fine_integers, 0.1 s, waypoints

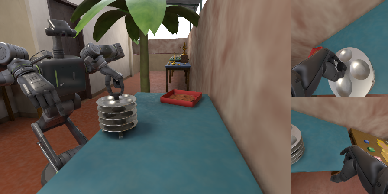R 590 -293 214, 0 21 -98, 100 0 0, 56, tips 15 -1 124, 15 95 125, 6 44 74, -10 40 66, -22 39 59. L 589 -5 202, 0 1 -100, -78 -63 0, 16, tips 15 -26 124, 14 -70 125, 6 -44 69, -10 -40 62, -21 -39 56. Base. Camera 1155 -503 407, -58 76 -30, 80 60 -3
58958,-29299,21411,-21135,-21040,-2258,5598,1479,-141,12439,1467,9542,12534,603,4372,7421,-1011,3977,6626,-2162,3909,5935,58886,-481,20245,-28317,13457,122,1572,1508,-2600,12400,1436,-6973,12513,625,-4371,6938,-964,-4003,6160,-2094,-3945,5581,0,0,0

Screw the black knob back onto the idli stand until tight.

58994,-29319,21268,-21264,-20971,-2230,5565,1484,-156,12435,1420,9465,12533,604,4374,7432,-1016,3982,6594,-2047,3910,5909,58886,-481,20045,-24005,20263,52,70,1613,-4452,11900,1737,-4922,11941,625,-4371,6638,-964,-4003,5860,-2094,-4045,5381,31,-32,-4
